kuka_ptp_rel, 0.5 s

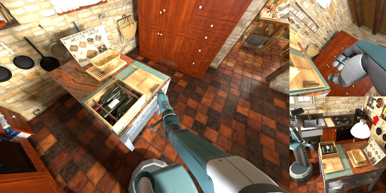R joints -82 8 139 -46 0, 118 531 1164, 9 67 -73, 10 73 68, 20, tips 15 29 125, 21 64 125, 5 65 126. Torso joints 701. Base. Head 75 55. Camera -42 242 1642, 15 55 -82, 97 -26 0

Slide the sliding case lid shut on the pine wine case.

PTP_REL {A1 -0.45, A2 -0.02, A3 -0.07, A4 0.06, A5 -0.07}
GRIP(20.5)
SET_base({forward 133.7, left 16.0, turn_left 14.04})
